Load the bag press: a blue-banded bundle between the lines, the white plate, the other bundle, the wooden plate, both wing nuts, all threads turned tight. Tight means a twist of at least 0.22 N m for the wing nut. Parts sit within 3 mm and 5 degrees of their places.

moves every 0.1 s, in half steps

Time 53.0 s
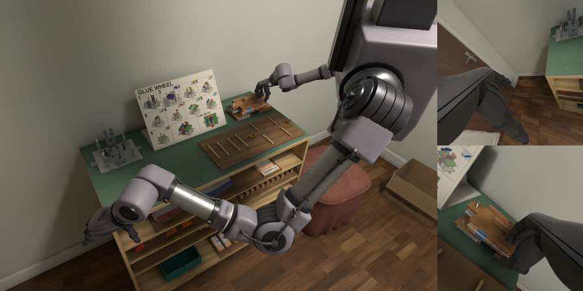C541 R562716589500600501439499580034t515522624i523571625m505571625r487571622l467572610e644635538 L433678356500600500597500474096t515512623i526395624m505394625r484394622l460398603e533654345

R580520448
R580522448497504499500
R581526445
R579528446498502501500
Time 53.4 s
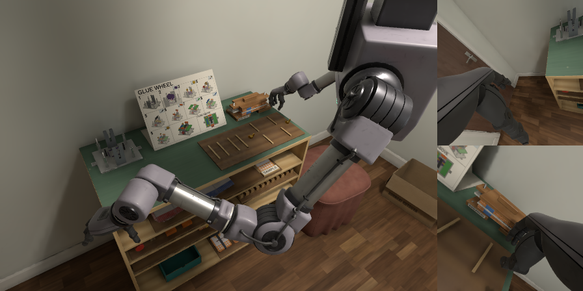C541 R580721578500600501441500581034t515522624i523571625m505571625r487571622l467572610e656625537 L433678356500600500597500474096t515512623i526395624m505394625r484394622l460398603e533654345

R572532453498502501500
R565536457
R548532467
R532524479
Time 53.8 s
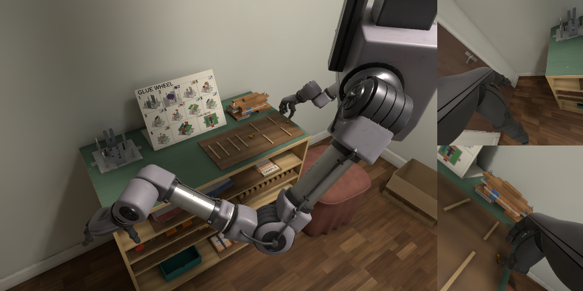C541 R592727569500600500442500581034t515522624i523571625m505571625r487571622l467572610e664625530 L433678356500600500597500474096t515512623i526395624m505394625r484394622l460398603e533654345

R515512491
hold
hold
hold
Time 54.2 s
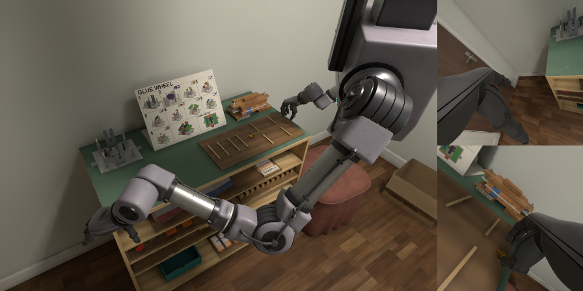C541 R594728568500600500442500581034t515522624i523571625m505571625r487571622l467572610e665626528 L433678356500600500597500474096t515512623i526395624m505394625r484394622l460398603e533654345

hold
R504518502500504500500i500499500m500499500r500499500l500499500
R507536503500506500500t500502500m500499500
R504540500t501507499i500496499
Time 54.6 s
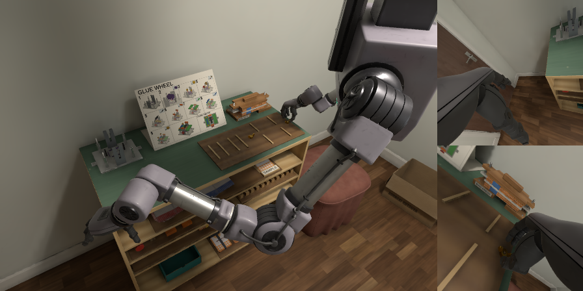C541 R594733569500600500444500583032t515523624i523570625m505570625r487571622l467571610e664631524 L433678356500600500597500474096t515512623i526395624m505394625r484394622l460398603e533654345

R502534499t500499500i500500501m500501500
R500520500t500503500i500498500m500499500
Rt499497501i500502500m500500501
Ri500501500
hold
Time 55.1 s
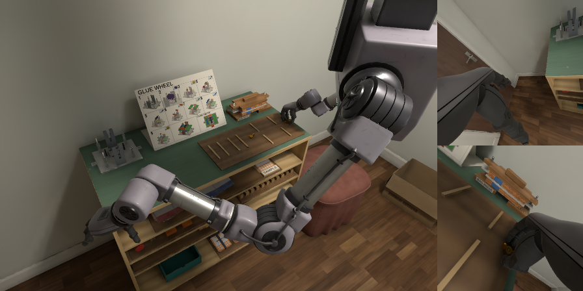C541 R594737569500600500444500583031t515524624i523570625m505570626r487571622l467571610e663636520 L433678356500600500597500474096t515512623i526395624m505394625r484394622l460398603e533654345

Rt500501500i500499500m500498500r500498500l500498500
R500502500t500504500i500495500m500495500r500494500l501495500
Rm500494500
Rt500504500i500495500m500494500r501494500l501495500
Rt500504500i500495500m500494499r501494500l501494500
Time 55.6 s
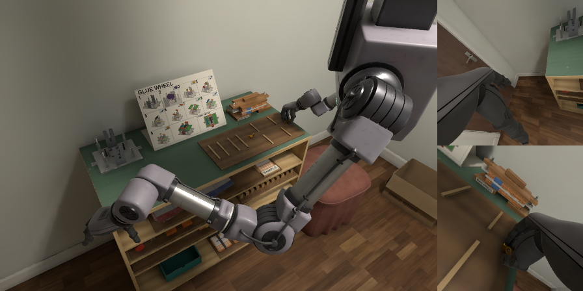C541 R594737569500600500444500583023t515528624i522565625m505566626r488565622l468566610e663636520 L433678356500600500597500474096t515512623i526395624m505394625r484394622l460398603e533654345

Rt500504500i500495500m500494499r501494500l501494500
Rt500504500i500495500m500494500r501494500l501494500
Rt500504500i499494500m500495500r501494500l501494500
Rt500502500i499493499m500495500r501494500l501494500
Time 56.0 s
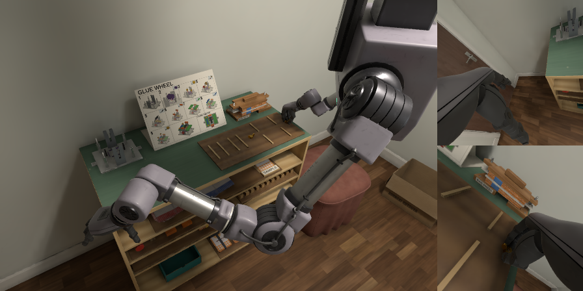C541 R594737569500600500444500583014t515531625i522562626m505558625r488556622l470558610e663636520 L433678356500600500597500474096t515512623i526395624m505394625r484394622l460398603e533654345

Rt500499500i499492499m500495500r501494500l501494499
R502502499i499492499m500499500
R502490499t500503499i500499499m500499499
R502478499t501510498i500499499m500499499l500499500
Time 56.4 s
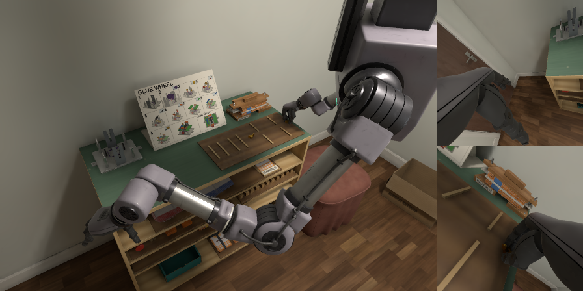C541 R594735569500600500444500583011t515530624i521557626m505557626r489551622l471553609e663635521 L433678356500600500597500474096t515512623i526395624m505394625r484394622l460398603e533654345

R501464502t501512497i500498498m500498499
R498458504500502500500i500496499m500497499
R490466515500508500500t500508498i500495499r500498499
R481474530500516500500m500496498
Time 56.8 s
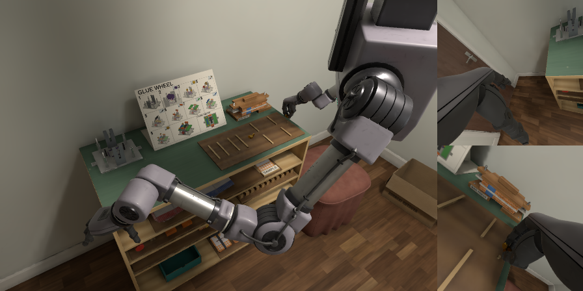C541 R593728571500600500448500585010t515533624i521557626m505558626r489551622l471552609e664626528 L433678356500600500597500474096t515512623i526395624m505394625r484394622l460398603e533654345

R472472547500524500500
R466466560500530500500
R462462569502534499500
R459462571502536499500t500509498
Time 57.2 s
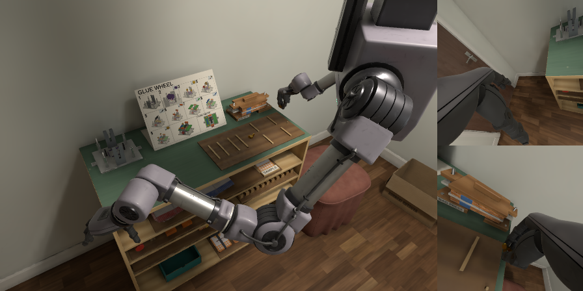C541 R586720585500600500469500595010t515532624i521557626m505557625r489551622l471552609e657624536 L433678356500600500597500474096t515512623i526395624m505394625r484394622l460398603e533654345

R459462571500536500500t500511497i500495498
R458462574500534500500t501512497i500494498
R456468579502528499500t501512496m500496498
R453478581502522499500
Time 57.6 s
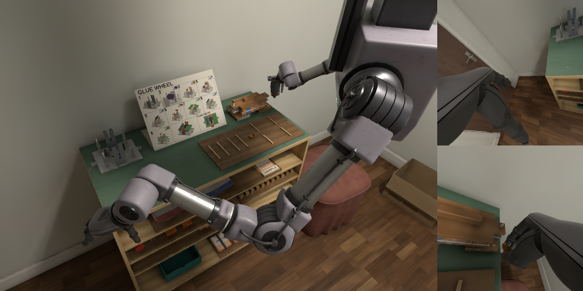C541 R576713601500600500492500600009t515533624i521557626m505557625r489551622l471552609e646628542 L433678356500600500597500474096t515512623i526395624m505394625r484394622l460398603e533654345

R454492579
R457502572502504499500t500511497
R467512554
R478518534
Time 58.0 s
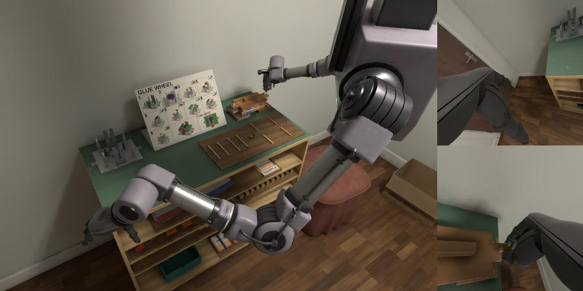C541 R568714615500600500496500600009t515533624i521557626m505557625r489551622l471552609e631640540 L433678356500600500597500474096t515512623i526395624m505394625r484394622l460398603e533654345

R490514515
R499506505t500510497i500495498m500496499
Rt500508498
Ri500496498
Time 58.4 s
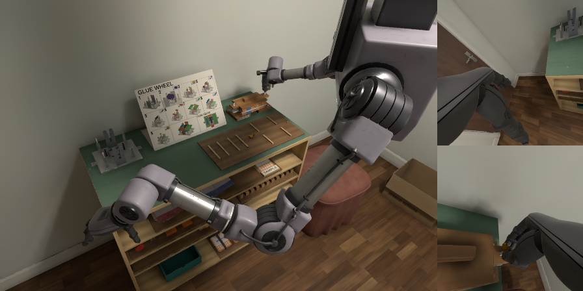C541 R567715617500600500496500600009t515533624i521557625m505557626r489551622l471552609e627643539 L433678356500600500597500474096t515512623i526395624m505394625r484394622l460398603e533654345

hold
hold
hold
R500502500
R498506501
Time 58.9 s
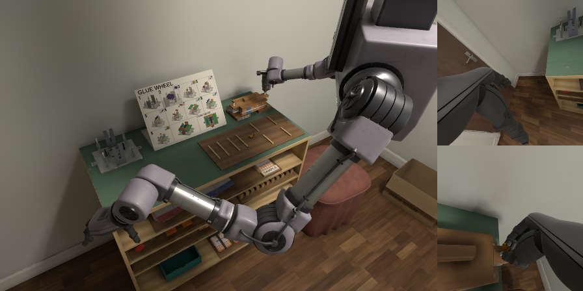C541 R567715616500600500496500600009t515532625i521557625m505557626r489551622l471552609e627643539 L433678356500600500597500474096t515512623i526395624m505394625r484394622l460398603e533654345

R497508502498500501500
R498508501
R500510500
R500512500
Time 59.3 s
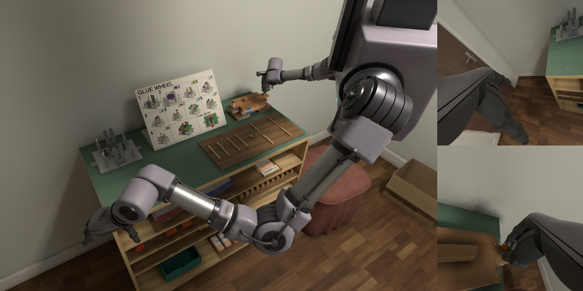C541 R567717617500600500496500600009t515532625i521557625m505557626r489551622l471552609e626644538 L433678356500600500597500474096t515512623i526395624m505394625r484394622l460398603e533654345

R500512500
R500510500
R500510500
R500508500
